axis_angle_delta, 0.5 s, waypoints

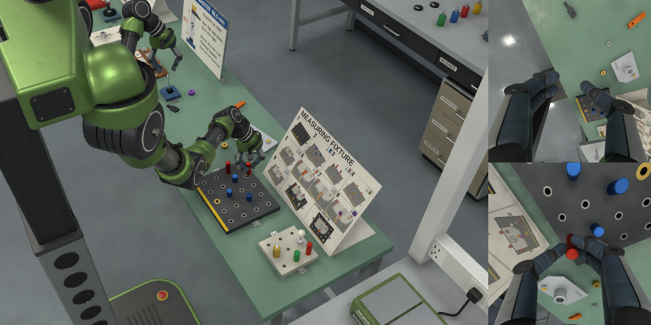R 549 94 88, 0 -1 -100, -92 39 -1, 6, tips 0 -12 144, 12 10 145, -12 12 146. L 421 461 329, 0 0 -100, 90 -43 0, 32, tips 0 25 146, 12 -24 147, -12 -24 146. Base. Camera -75 -942 1367, 35 60 -72, 86 -50 0

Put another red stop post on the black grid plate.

right position: -0.1 1.2 -0.5; rotation: 0.84 0.38 0.39 0.7; gripper: 0.0; thumb: 0.0 1.0 -0.4; index: 0.0 -0.7 -0.3; middle: 0.0 -0.9 -0.3
left position: 0.0 -0.1 0.0; gripper: 3.2; thumb: 0.0 0.0 0.0; index: 0.0 0.0 0.0; middle: 0.0 0.0 0.0
base: 0.0 0.0 0.0
